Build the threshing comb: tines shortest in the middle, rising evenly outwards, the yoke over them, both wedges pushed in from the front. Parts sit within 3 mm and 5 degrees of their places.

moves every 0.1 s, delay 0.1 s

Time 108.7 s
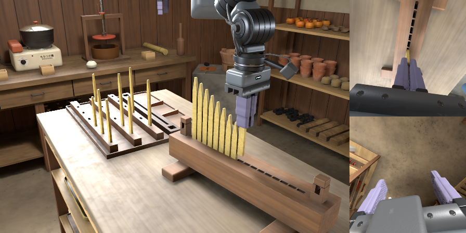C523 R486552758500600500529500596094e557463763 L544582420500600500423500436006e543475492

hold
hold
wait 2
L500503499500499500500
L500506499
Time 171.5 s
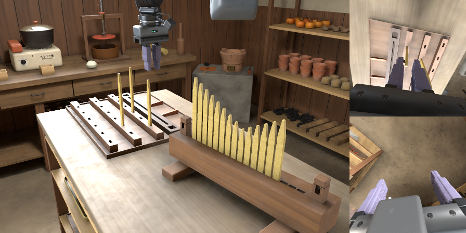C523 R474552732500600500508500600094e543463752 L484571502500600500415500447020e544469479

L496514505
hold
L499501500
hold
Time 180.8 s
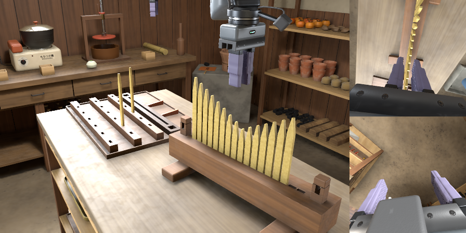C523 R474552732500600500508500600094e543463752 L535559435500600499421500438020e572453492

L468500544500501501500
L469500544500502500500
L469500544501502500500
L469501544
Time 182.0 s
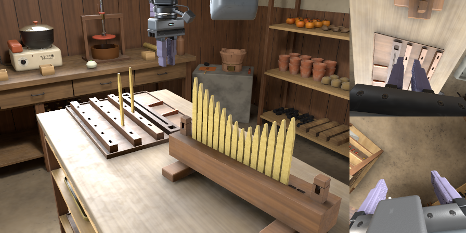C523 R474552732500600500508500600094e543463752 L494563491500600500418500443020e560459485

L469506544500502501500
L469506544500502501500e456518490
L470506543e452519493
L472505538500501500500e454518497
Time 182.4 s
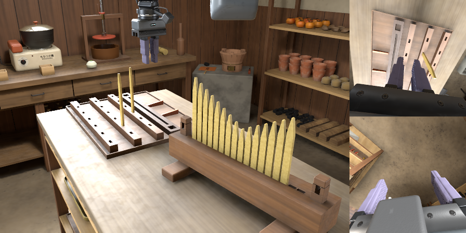C523 R474552732500600500508500600094e542463752 L480565511500600499417500445020e541468479

L475503533e459500508
L476503532501501500500e460480520
L473505536501502500500e456477526
L474508537e456484527
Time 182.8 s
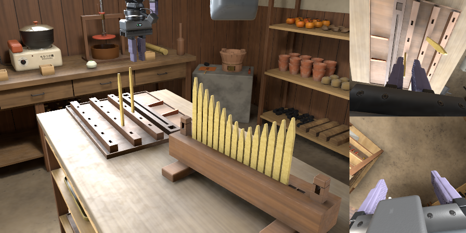C523 R474552732500600500508500600094e542463752 L469567526500600500416500446020e522463487

L482513528501502501500
L490514515
L496509505
L498503501500500500500
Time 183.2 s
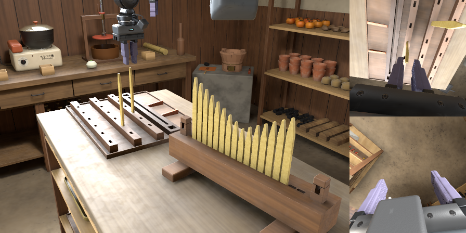C523 R474552732500600500508500600094e543463752 L464573534500600500415500448020e511462492

hold
hold
hold
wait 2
L501515500
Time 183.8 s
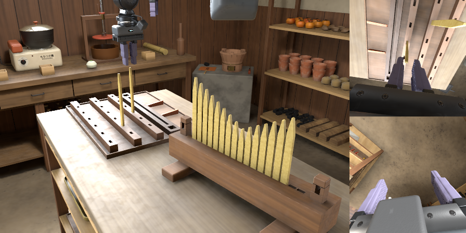C523 R474552732500600500508500600094e543463752 L463573534500600500415500448020e511462493

L502529500500500500493
L502531501
L501525500
L500514500
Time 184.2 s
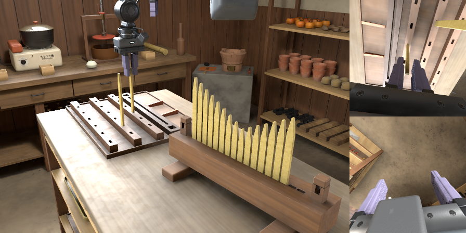C523 R474552732500600500508500600094e543463752 L464585534500600500415500448013e505468493

hold
hold
L500499500500500500487
hold
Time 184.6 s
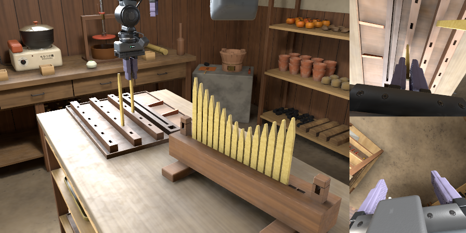C523 R474552732500600500508500600094e543463752 L464586534500600500415500448006e504468493

L500500500
hold
L500498500
L500488500
L500477500
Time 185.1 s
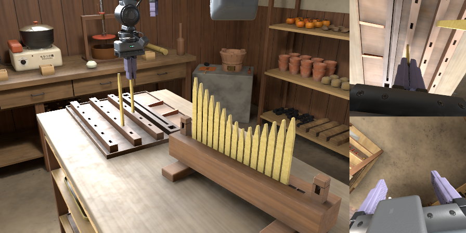C523 R474552732500600500508500600094e543463752 L464582534500600500415500448006e505467493

L501466499
L503460497
L509469488
L516482479
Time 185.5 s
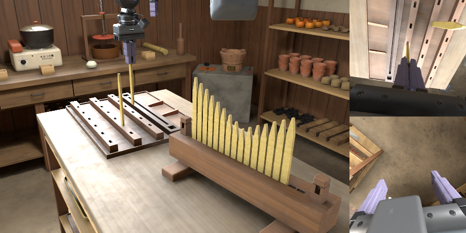C523 R474552732500600500508500600094e543463752 L467568530500600500415500448006e516462490

L523492472500499500500
L527497467e542514478
L528499466499499500500e543508484
L527498467e542501491
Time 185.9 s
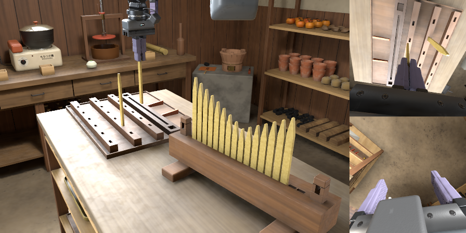C523 R474552732500600500508500600094e543463752 L477566518499600500416500446006e535467481

L528498466499499499500e542492498
L530498462500499499500e544482506
L533498459500498500500e545478512
L534497458
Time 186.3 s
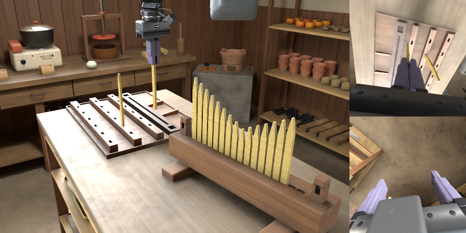C523 R474552732500600500508500600094e543463752 L491565502500600500416500445006e554461483

L534498458500499500500
L534498458500498500500
L534497458
L534497459499499499500
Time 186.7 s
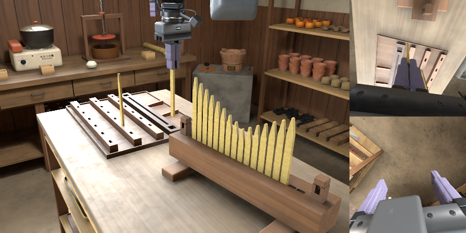C523 R474552732500600500508500600094e543463752 L506564483499600501418500443006e570454490

L533498459499499499500
L534498458500498500500
L534497458
L534497459499499500500
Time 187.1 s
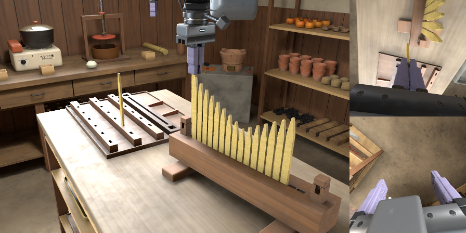C523 R474552732500600500508500600094e543463752 L522563465499600501419500442006e577452495

L533497459499499499500
L533497458500498499500
L533498458500498500500
L534498459
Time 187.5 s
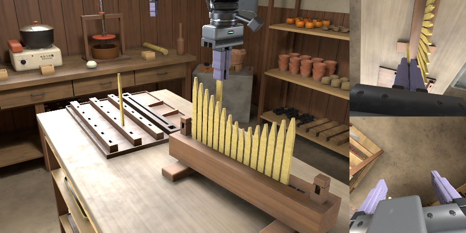C523 R474552732500600500508500600094e543463752 L539562444500600501420500440006e578452496

L533498459499499500500
L533498459
L534497459500498500500
L533497458
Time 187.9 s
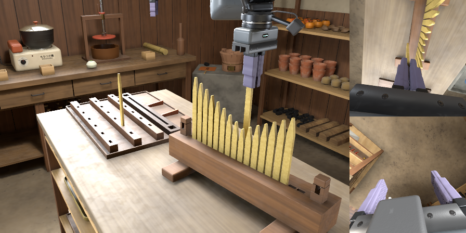C523 R474552732500600500508500600094e543463752 L552561428499600501421500438006e576455492

L533497458499499499500
L533498459499499499500
L533498459499498500500
L530498460
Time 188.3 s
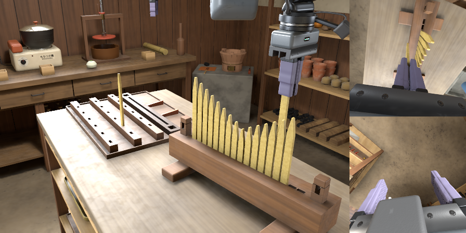C523 R474552732500600500508500600094e543463752 L569560407499600500423500436006e571463485

L521498462
L502499468500499499500
L486501476
L482508485499499500500
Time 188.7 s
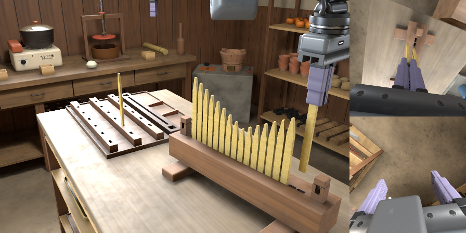C523 R474552732500600500508500600094e543463752 L569560394500600500423500436006e561476477

L487512492
L493509496
L498504499
hold
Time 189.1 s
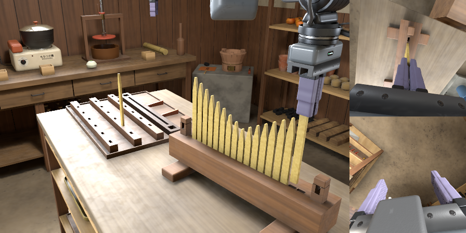C523 R474552732500600500508500600094e543463752 L566563393500600500424500435006e559480476

L500500500
hold
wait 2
L500503500
L499507501
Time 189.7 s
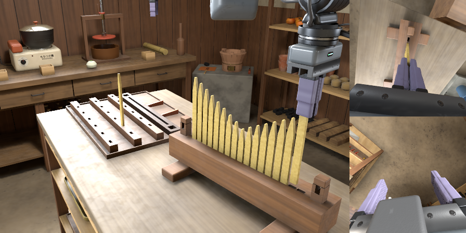C523 R474552732500600500508500600094e543463752 L566564393500600500424500435006e559480475

L499509501
L500509500
L500505500
hold
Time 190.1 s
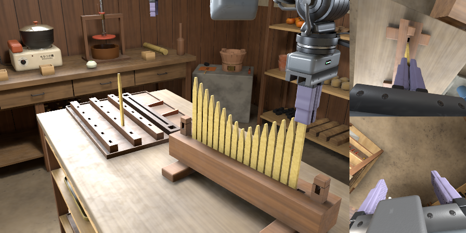C523 R474552732500600500508500600094e543463752 L566567393500600500424500435006e560481475

hold
hold
L500509500
L500517500
L500517500
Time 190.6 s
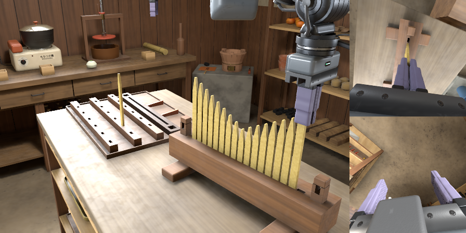C523 R474552732500600500508500600094e543463752 L566571393500600500424500435006e560483475

L500512500500500500514
L500507500
hold
hold
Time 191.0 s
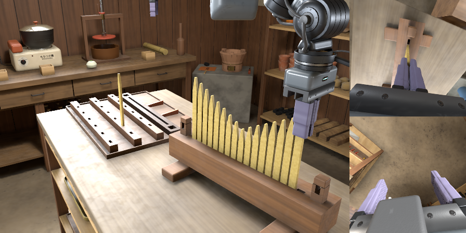C523 R474552732500600500508500600094e543463752 L566574393500600500424500435006e560486474

hold
hold
L500497500
L500486500
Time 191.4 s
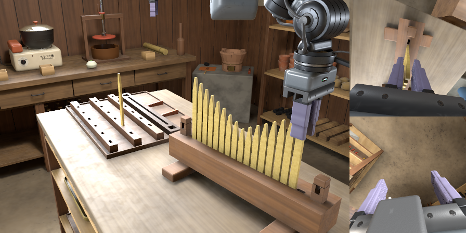C523 R474552732500600500508500600094e543463752 L566574393500600500424500435020e560485474

L500475500
L498469502
L493472508
L483482518
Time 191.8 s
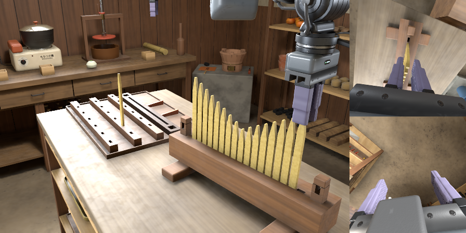C523 R474552732500600500508500600094e543463752 L565563394500600499424500435020e560476477

L473492528501501500500
L467497534
L465499537500501500500
L464499538500502500500
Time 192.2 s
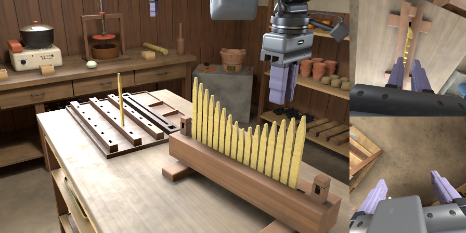C523 R474552732500600500508500600094e542463752 L553560407500600500423500436020e564463483

L464499538
L464500538501502501500
L464500538
L464499538501501500500
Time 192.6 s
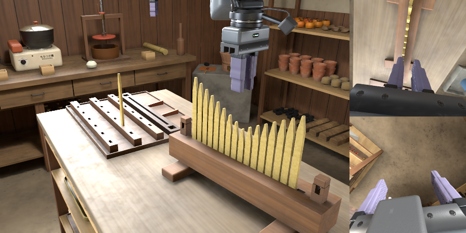C523 R474552732500600500508500600094e542463752 L536560424500600500421500439020e568457488

L464499538500502500500
L464500537
L465500537501501500500
L464500538501502500500
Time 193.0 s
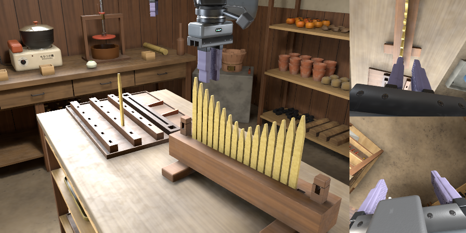C523 R474552732500600500508500600094e542463752 L518559442500600499420500440020e568455489

L464500538
L464501537501501500500
L464503537501502500500
L464505538
